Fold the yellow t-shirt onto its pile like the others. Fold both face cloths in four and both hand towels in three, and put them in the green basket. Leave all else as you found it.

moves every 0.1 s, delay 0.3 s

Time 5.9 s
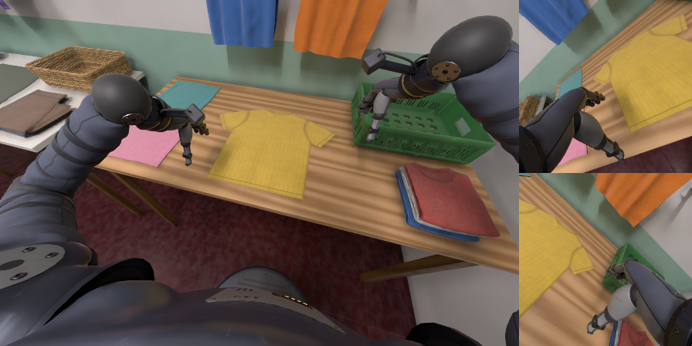C553 R569571345500600500516500599096t515488623i521606624m504606625r487607622l472604602e623556276 L456585336500600500483500401096t515512623i521394624m504394625r488393622l472396602e385579294 E510554

hold
E510494
E536481
E568463
E595448
E606442
E597447
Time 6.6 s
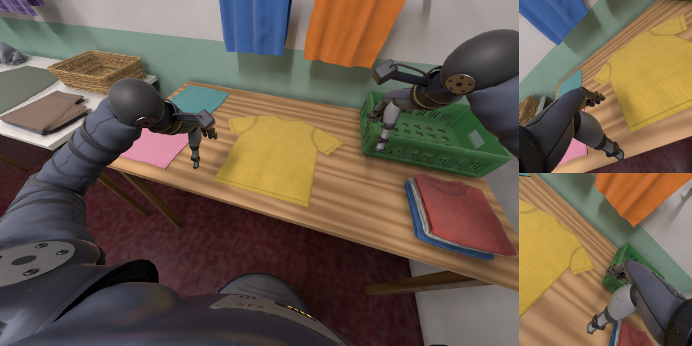C550 R583572334500600500529500596096t515488623i521606624m504606625r487607622l472604602e628557259 L469586340500600500471500404096t515512623i521394624m504394625r488393622l472396602e394580307 E518550

E569462
hold
hold
hold
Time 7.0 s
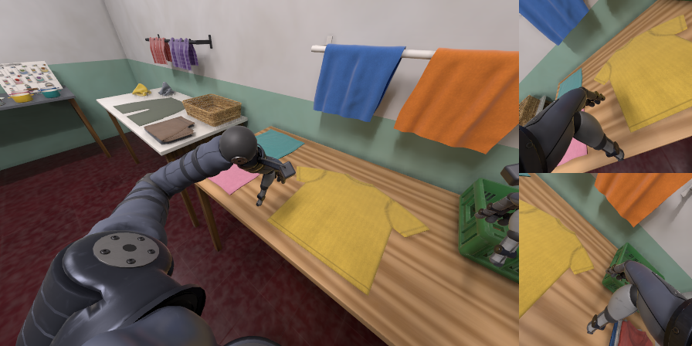C536 R618577290500600500565500576096t515488623i521606624m504606625r487607622l472604602e629562203 L516591341500600500435500424096t515512623i521394624m504394625r488393622l472396602e434585341 E542537

hold
hold
hold
hold
E490496
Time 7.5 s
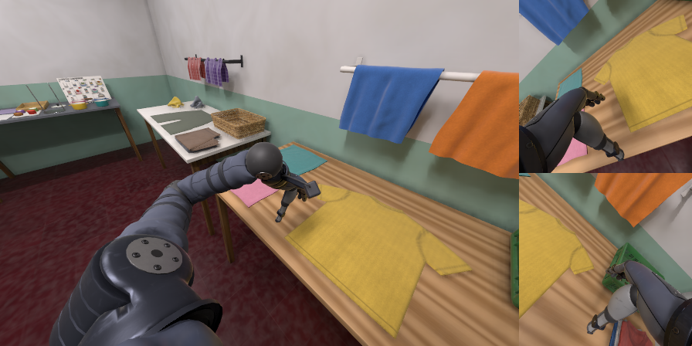C535 R621577283500600500569500573096t515488623i521606624m504606625r487607622l472604602e627563196 L522591340500600500431500428096t515512623i521394624m504394625r488393622l472396602e440586344 E545535

E466485
E432470
E401456
E381447
E379446
E393453
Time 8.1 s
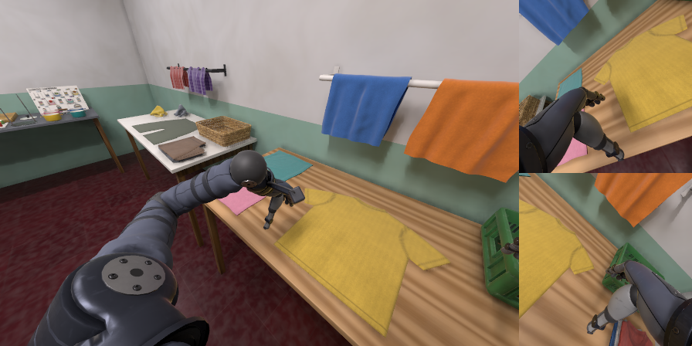C530 R609579303500600500555500584096t515488623i521606624m504606625r487607622l472604602e631564218 L502593341500600500445500417096t515512623i521394624m504394625r488393622l472396602e420588330 E535530

E423466
hold
hold
hold
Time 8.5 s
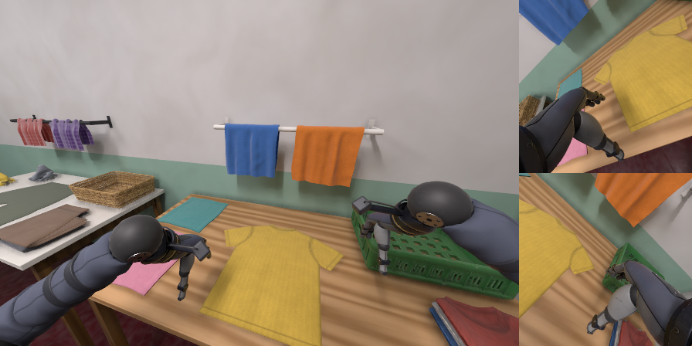C517 R559584345500600500507500600096t515488623i521606624m504606625r487607622l472604602e619570281 L446598326500600500492500400096t515512623i521394624m504394625r488393622l472396602e380593277 E506518

hold
hold
hold
hold
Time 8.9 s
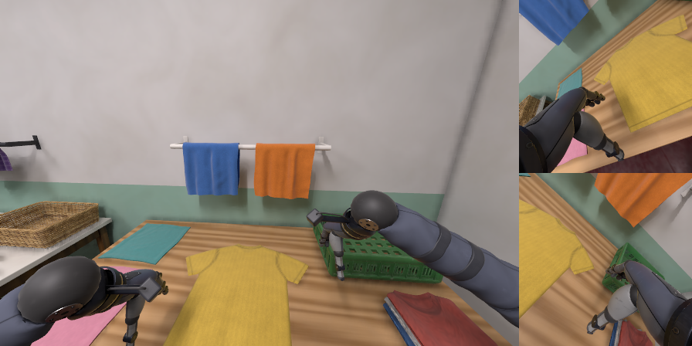C515 R546585350500600500497500600096t515488623i521606624m504606625r487607622l472604602e613571293 L437599320500600500502500400096t515512623i521394624m504394625r488393622l472396602e376594265 E500515

E493505
E471522
E439547
E409570
E394582
E398579
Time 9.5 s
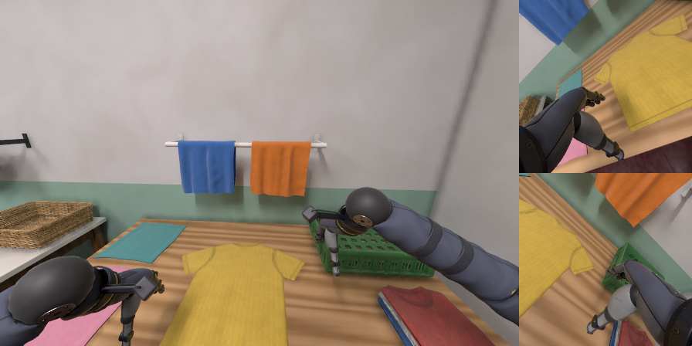C518 R538584353500600500490500600096t515488623i521606624m504606625r487607622l472604602e608570300 L431598316500600500509500400096t515512623i521394624m504394625r488393622l472396602e374593256 E496518

E422560
hold
hold
hold
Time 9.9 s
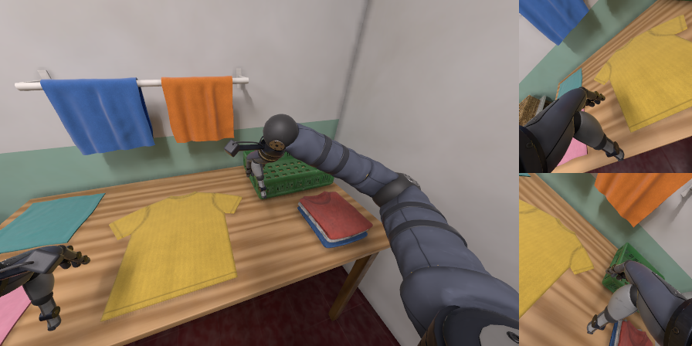C537 R482576359500600500450500587096t515488623i521606624m504606625r487607622l472604602e568562340 L400590280500600500550500413096t515512623i521394624m504394625r488393622l472396602e372585203 E471537

hold
hold
hold
hold
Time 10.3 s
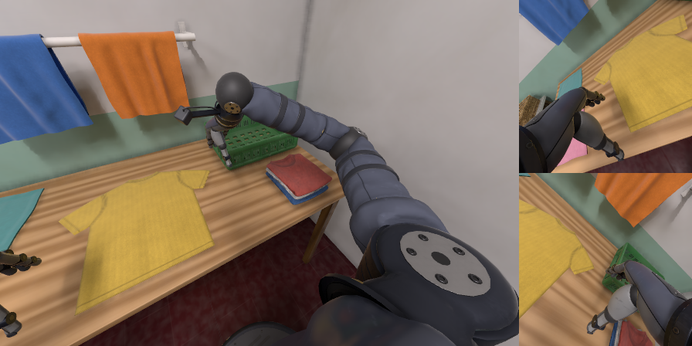C542 R468575357500600500441500581096t515488623i521606624m504606625r487607622l472604602e555560348 L395589270500600500559500419096t515512623i521394624m504394625r488393622l472396602e376583190 E465542

E505501
E525503
E557505
E590506
E613508
E619508
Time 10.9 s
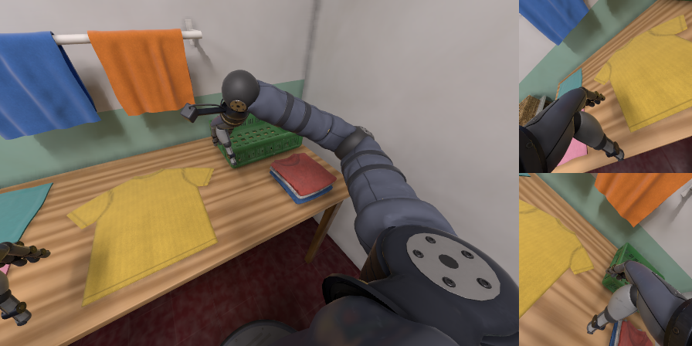C542 R480574360500600500449500586096t515488623i521606624m504606625r487607622l472604602e566560342 L399588280500600500551500414096t515512623i521394624m504394625r488393622l472396602e373583202 E471542

E608508
E580505
hold
hold
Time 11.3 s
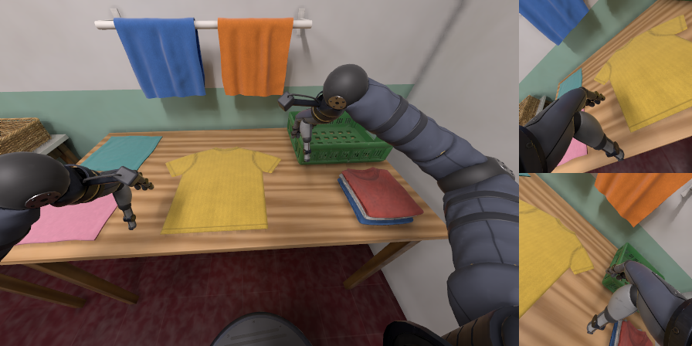C544 R545574354500600500496500600096t515488623i521606624m504606625r487607622l472604602e612559298 L435588323500600500504500400096t515512623i521394624m504394625r488393622l472396602e375582267 E499544

hold
hold
hold
hold
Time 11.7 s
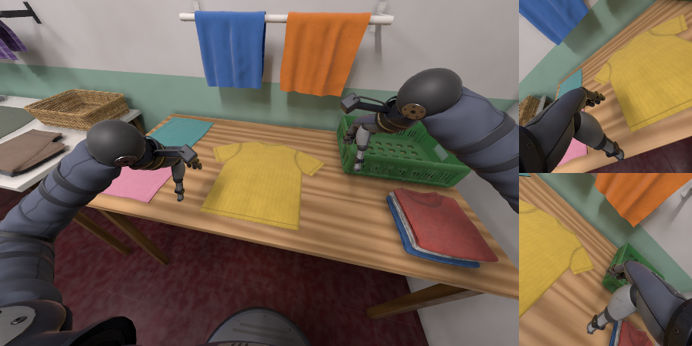C545 R563574346500600500511500599096t515488623i521606624m504606625r487607622l472604602e621559280 L450588332500600500488500401096t515512623i521394624m504394625r488393622l472396602e382582286 E508545

hold
B503500498
B514500491
B528500480
B538499473
R502503504 B537499474
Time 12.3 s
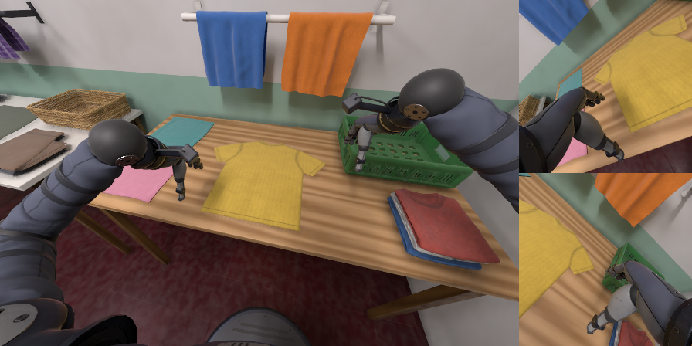C544 R564573346500600500512500599096t515488623i521606624m504606625r487607622l472604602e622559281 L451587332500600500488500401096t515512623i521394624m504394625r488393622l472396602e383582289 E508545

B526500483
R499497496
hold
hold
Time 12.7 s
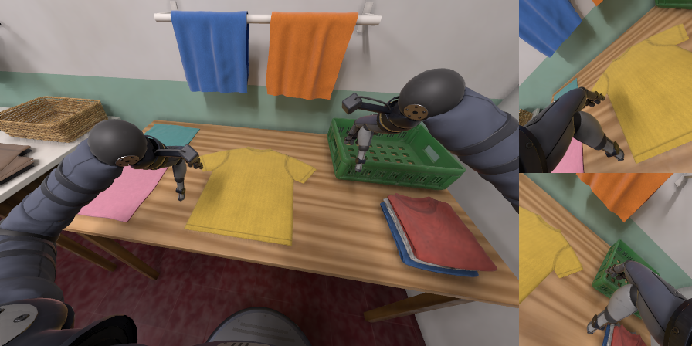C545 R564574345500600500512500599096t515488623i521606624m504606625r487607622l472604602e621559278 L451588331500600499488499401096t515512623i521394624m504394625r488393622l472396602e382582286 E508545

R500500500
hold
hold
hold
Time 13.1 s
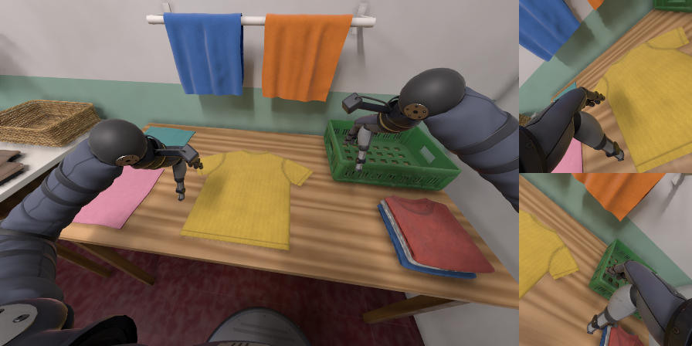C544 R564573346500600501512499599096t515488623i521606624m504606625r487607622l472604602e622559281 L451587332500600500488500401096t515512623i521394624m504394625r488393622l472396602e383582287 E508545

hold
hold
hold
R492502496500499500500t500502500i500499500r500499500l500499501 L497501506t500498500i500501500r500502500l500501501e495493497
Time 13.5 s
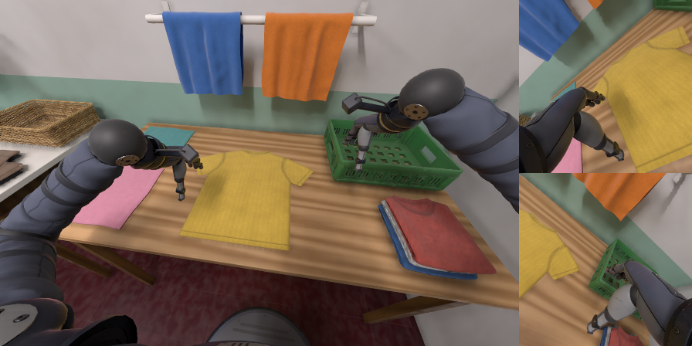C545 R564573346500600500512500599096t515488623i521606624m504606625r487607622l472604602e621559280 L451588332500600500488500401096t515512623i521394624m504394625r488393622l472396602e383582286 E508545

R482504491500497500500t500508502i500496501m500498500r500496500l500497502 L493501513500499500500t500492502i500504501m500502500r500505500l500503502e492487496
R471507488500496500500t500504501i500495501m500497500r500496500 L489503520500497500500t500496501i500505501m500503500r500504500e493492496
R464510486500495500500t500504501i500495501m500496500r500497500 L487504526500497500500t500496501i500505501m500504500r500503500
R461511485500494500500m500495500r500496500l500497501 L487505528500497500500m500505500r500503500l500503501
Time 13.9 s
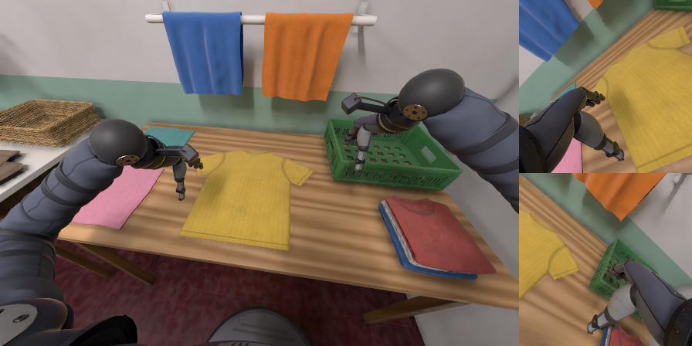C545 R561574345500600500510500599096t515490623i521604625m504606625r487606622l472604603e620560281 L450588334500600500488500401096t515510623i521396625m504394625r488395622l472396603e380579285 E508545

R461510484500494500500t500504500i500496500m500495500r500495500l500496502 L487505527501497500500t500496501m500501500r500506500l500504502
R461511484499494500500m500495500r500495500l500498501 L488506526501497500500t500482502i500509502m500504501
R460511486499494500500t500503500i500499500m500499500r500495500l500498501 L488506525500497500500t500497500i500504500m500505500r500505500
R460512487500494500500t500517501i500492501m500495500r500496500l501496502 L488506524500497500500t500501499r500504500
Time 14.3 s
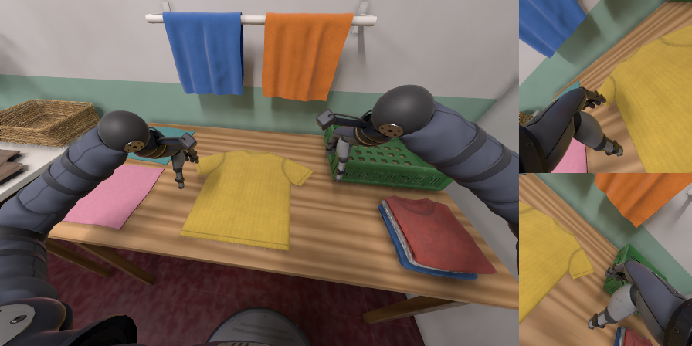C545 R545578338500600501502499600090t515495625i521599626m504601625r488600622l472599605e614562287 L444590345500600499493499400090t515505625i521401626m504399625r488400622l472401605e380579285 E508545

R461512487500494500500t500504500i500496500m500495500r500495500l500497501e478502517 L489507524501497500500t500505498m500504499r500505500l500502501
R461512487500494501500t500502499m500495500r500496500l500499501e478491516 L491507523501497500500t500500499i500502499m500505500r500504500
R461512488500495501500t500499499i500499499m500495500r500495500l500495502e477492516 L492507522501497500500t500497499m500505500r500505500l501505502
R461512489500495500500t500502500i500497500m500495500r500495500l500495502 L492507520500497500500t500495500i500504500m500505500r500504500
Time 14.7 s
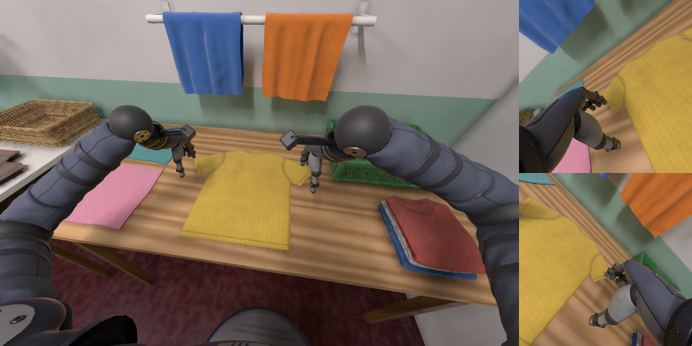C545 R528584331501600500493500600073t515506625i521592626m504596625r488594622l472596607e603564296 L438593356500600499497499400080t515500625i521406626m504404625r488406622l472402606e382580286 E508545

R461513490500494500500t500505500i500496500m500495500r500495500l500496501 L492508520500497500500t500495500i500506500m500505500r500505500l500507502
R461514491500494500500i500495500m500495500r500495500l500495501 L494508519501497500500t500494500m500505500r500504500l500506501
R461513491500494501500t500503500i500496500m500495500r500495500l500497500 L496508518501497500500t500495500i500505500m500505500r500505500l500507501
R461513491500494501500t500504500i500495500m500495500l500499499e470497511 L496508517501497500500t500495500i500505500m500505500
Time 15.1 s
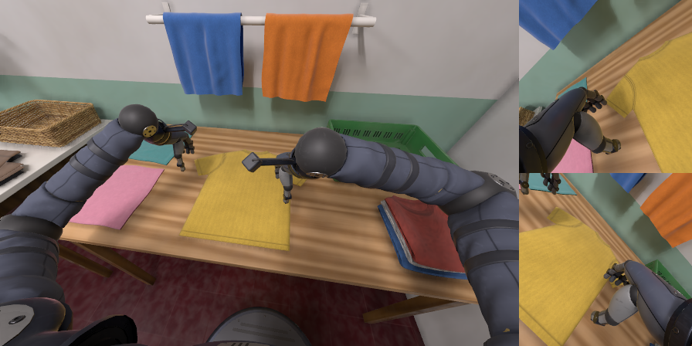C545 R510589326500600500484500599069t515506625i521590626m504589625r488588622l472590609e591563303 L434596366500600499502499400071t515496624i521409625m504410625r488412622l473408608e384582289 E508545

R461513492500494500500t500504500i500495500m500495500r500496500l499502499e471488511 L497509516500497500500t500495500i500505500m500505500r500504500l500504500
R461513493500493500500t500504500i500495500m500495500l499503498e470493509 L497509515500496500500t500496500i500502500m500501500l500502500
R461514494500493501500t500506500m500498500r500496500l499498498 L497510515501496500500t500486499i500507500m500503500r500503500l500503500
R461515494500493501500t501519497i500490499m500495499 L497511515501496500500t500498500i500503500m500503500
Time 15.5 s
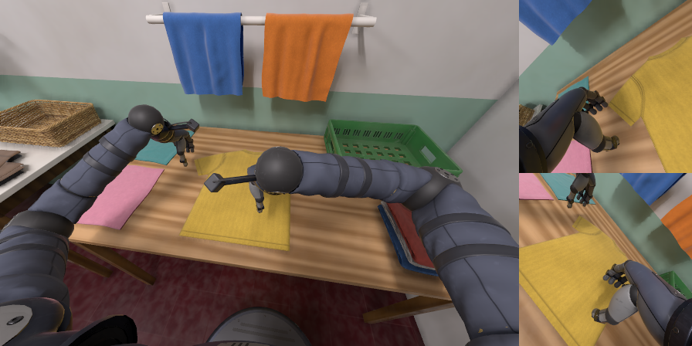C545 R493595322500600500475500597058t515511625i521584626m504583625r488583622l474583611e576562308 L432600374500600500506500400058t515490624i521417625m504416625r488417622l473416609e387583292 E508545

R461516494500494500500t500504500i500495500m500495500r500496500l499501498e466505503 L499511514500496500500t500494500i500505500r500503500l500503500
R461516494500494500500t500504500i500496500m500497500l500498499e467493503 L498512513500496501500t501486498i500509499m500507499
R461516495501493501500t500507499i500494499m500495500r500496500l500495500e467493501 L498512512500497500500t499500500i500501500m500501500r500503500l500503500
R461516496501493501500t500499500i500499500m499500500e468501499 L499513511501497500500t500496500i500503500m500503500
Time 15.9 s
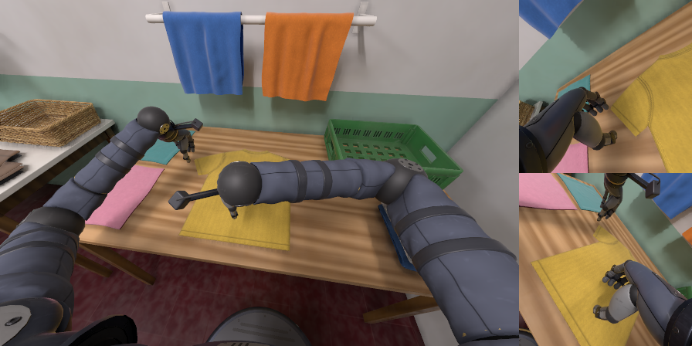C545 R475602319500600499465501594038t516523623i521575625m504578625r488578622l473580609e561564310 L431605381500600500512500401046t515482624i521422625m504420625r488421622l473419609e391585295 E508545

R461516496500493501500t500504500i500497500m500498500r500496500l500495500 L499514511501496500500t499506501i500499501m500503501r500503500l500503500
R460517496500494501500t499496501i500500501m500498500l500497500 L499514511500496500500i500501500
R462516497500494500500t500502500i500499500m500499500r500497500 L499513510500496500500r500502500l500502500
R471513498500495500500t500498500m500498500l500499500 L500510507t500501500
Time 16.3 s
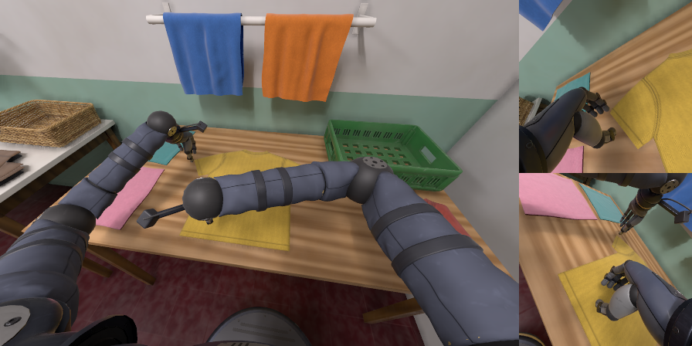C545 R458609316500600500456500590033t515525624i521572625m504574625r488574622l473576609e547564309 L430611386500600500518500402036t515476624i521426625m504424625r488424622l473422609e394587296 E508545

R482508499501497501500m500498500 L501507504500498500500
R492504500e494508497 L501503501
R498501500
hold
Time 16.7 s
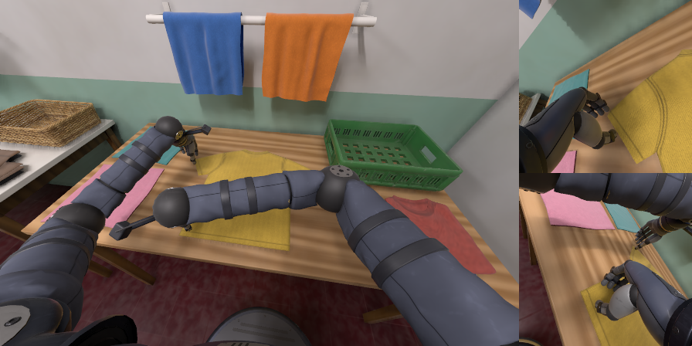C545 R443616315501600500449501586032t515525624i521571625m504572625r488571622l473573609e536567307 L430616390501600500522500403037t515479624i521427625m504427626r488426622l473424609e397589298 E508545

hold
R501501500 L500501500501500501500
R501503500 L500504500
R502506499501499501500e503509499 L500506499502501501500
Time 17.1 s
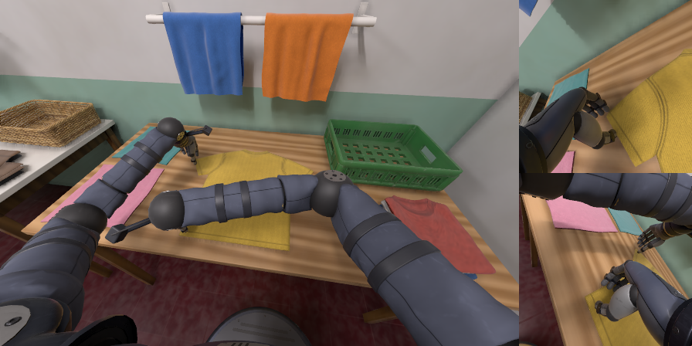C545 R442616315500600500448500586032t515524624i521571625m504571625r488571622l473573609e535568306 L430616390500600500523500403037t515479624i521427625m504427626r488426622l473424609e397589298 E508545

R502508499e504513498 L500507499503501501500
R502506500e502511498 L501506499
R501503500e501510498 L500504499501500500500
L500502500
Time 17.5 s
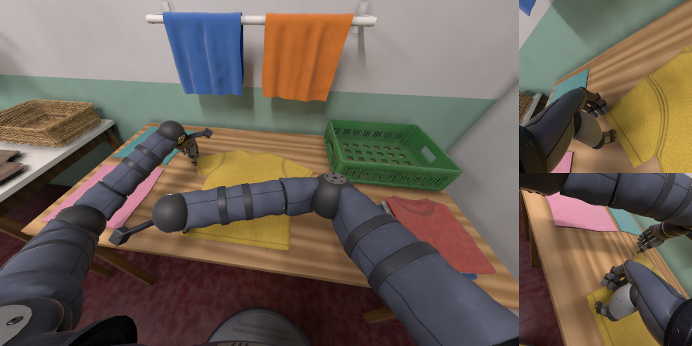C545 R442619315499600501447498585032t515524624i521571625m504571625r488571622l473573609e537572306 L430619390499600503522503403037t515479624i521427625m504427626r488426622l473424609e396590296 E508545

R501501500501500500500
hold
hold
hold
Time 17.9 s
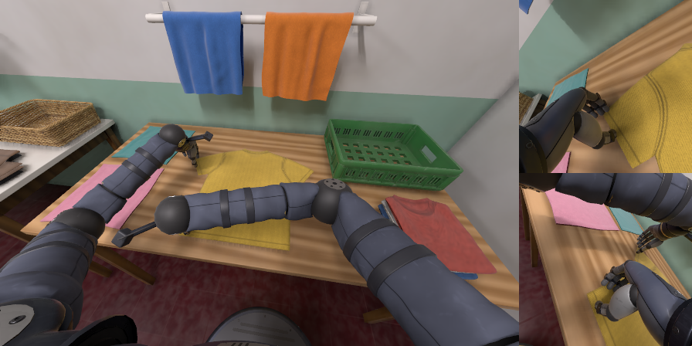C545 R443619315499600502447498585032t515524624i521571625m504571625r488571622l473573609e537574305 L430619390499600504522504403037t515479624i521427625m504427626r488426622l473424609e396590296 E508545

R500501500 L500501500
R500503500 L500502500
R500504500 L500503500
R500503500r500498500l500497500 L500503500
R500503500t500504500i500498500m500499500r500495500l500495500 L500504500
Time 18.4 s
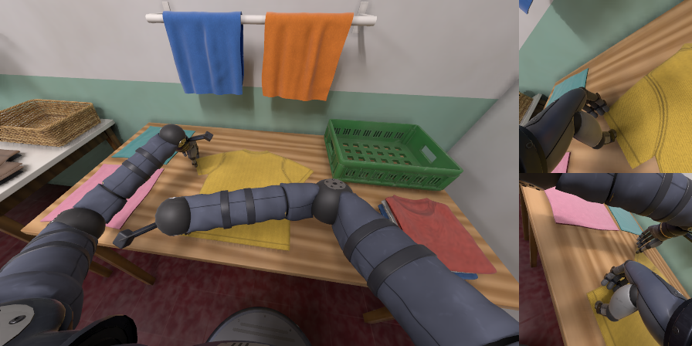C545 R443620315499600502447498585032t515523624i521571625m504571625r488571622l473573609e537574305 L430620390499600504522504403037t515479624i521427625m504427626r488426622l473424609e396591296 E508545

R500504500t501509499i500496500m500498500
Rt501510498i500495499
R500503501t501510498i500495499m500497499r500498500l500498500 Lt500498500i500503500m500503499r500503500l500502500
Rt501508498i500495499m500496499r500498500l500497500 L500504500t501492499i500504500r500506500l500506500
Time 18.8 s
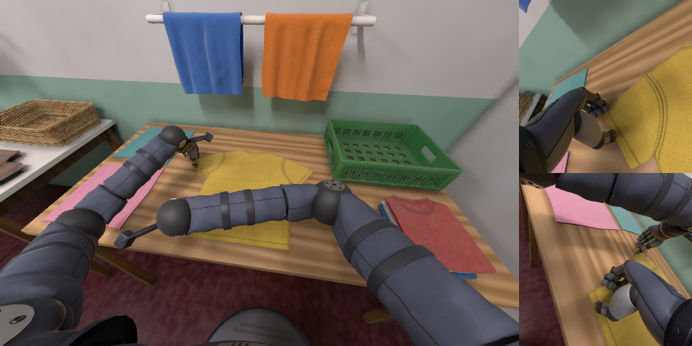C544 R442621315499600502447498585028t515526624i521569625m504570625r488567622l472569609e537575305 L430620390499600504522504403037t515479624i521427625m504427626r488426622l473424609e396591296 E508545

Rt500503500i500498500r500498500 Lt502483496i500508498m500505498
R500502501t500499500m500498500r500498500l500498500 Lt502477494i500511497m500506498r500505500l500505500
Rt500497502m500499501r500498500l500498500 Lt501486496i500507498m500505499r500504500l500503500
R500503501t500496502i500501501r500498500l500498500 Lt500498500i500502500r500504500l500503500
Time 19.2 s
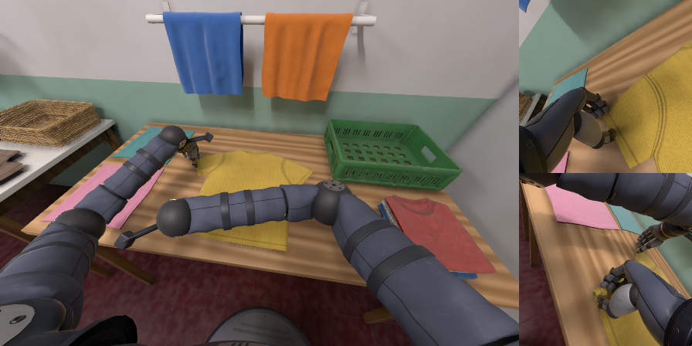C545 R443621315499600502447497585014t516536622i521563624m504566624r488564622l472566609e537575305 L430621390499600504522504403026t515472623i521431625m504430624r488431622l472429609e396591296 E508545

Rt500496502 L500501500t499506503i500498501m500501501r500503500l500503500
Rr500498500l500498500 L500502500t499507503r500503500l500503500
R500503500t499496501m500499500r500498500l500498500 L500503501t499507502i500498501l500503500
L500504500t500507502i500498501r500502500
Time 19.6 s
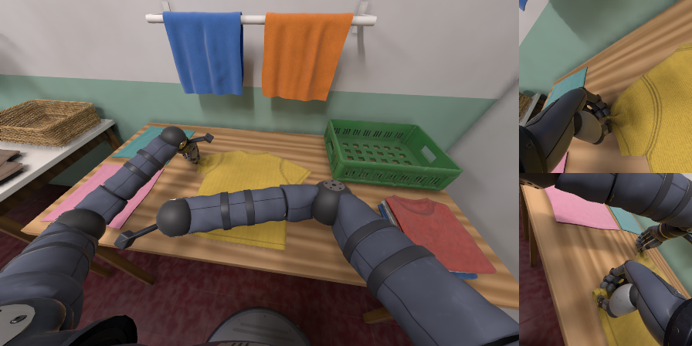C545 R442621315499600502447497585015t516535623i521564625m504565625r488562622l472564609e537575305 L430621390499600504522504403011t516462621i521437623m504435624r488436622l472434609e396591296 E508545

Ll500502500
Lt500507502i500498501m500500501
hold
R501503500t500495501m500500501r500501500l500501500 Lt499507502i500498501m500499500r500499500l500498500
Rr500503500l500503500 Li500497501r500497500l500496500
Rr500505500l500505500 Lt499508503i500498501m500499500r500495500l500495500
Rr500501500l500501500 Lt500505503i500501501m500502501r500498500l500499500
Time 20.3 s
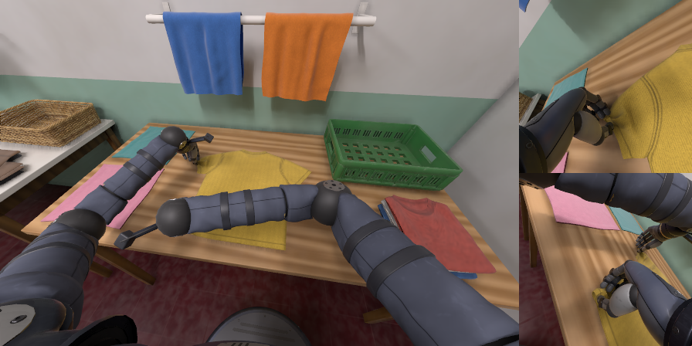C545 R442621315499600502447497585015t515534623i521564625m504565625r488560622l472562609e537575305 L430621390499600504522504403015t515466622i521435625m504435625r488438622l472437609e396591296 E508545

Rt500504499i500496499m500498499r500497500l500497500 L499505500t500497500i500504499m500502500r500503500l500503500
Rt501513497i500492498m500496499 Lt501486495i500510497m500505498r500506500l500505500
Rt502519494i500489497m500494498 L499505500t502484495i500510497m500506498r500506500l500505500
R500503501t502519493i500489497m500494498r500498500l500498500
